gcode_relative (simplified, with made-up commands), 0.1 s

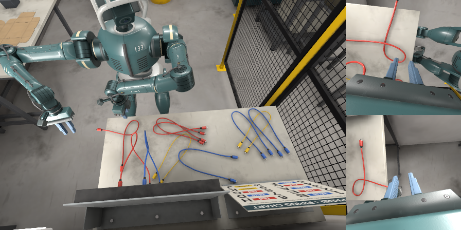R 422 -303 154, 34 6 -94, 17 -98 0, 28. L 321 -53 108, 0 -1 -100, -99 14 0, 28. Base. Camera 794 185 887, -49 1 -87, 7 100 -2

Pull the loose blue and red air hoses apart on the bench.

T1 G91 G1 X6.5 Y2.5 Z7.0
T2 G91 G1 X4.6 Y-8.8 Z-4.7 A-0.5 B-0.2 C-1.0 S27.8
